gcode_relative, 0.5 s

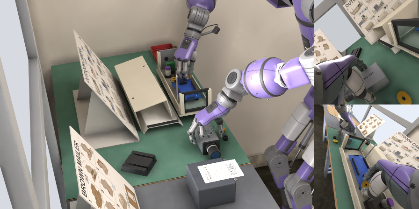R 453 -139 39, 0 -1 -100, 77 64 -1, 18, tips 15 31 124, 23 63 125, 6 64 125, -10 41 59. L 493 211 -6, 0 2 -100, -100 3 0, 71, tips 15 -4 125, 24 -89 126, 6 -90 125, -10 -40 66. Base. Camera 908 1471 959, -17 -83 -53, -97 24 -6

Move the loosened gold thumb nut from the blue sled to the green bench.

T1 G91 G1 X1.1 Y-0.4 Z0.2 A0.0 B0.1 C33.8 S2.6
T1 M100 (middle) 0.1 -1.0 -0.5
T1 M100 (ring) 0.0 1.4 -2.7
T2 G91 G1 X0.0 Y0.0 Z0.0 A0.0 B0.0 C0.0 S70.5
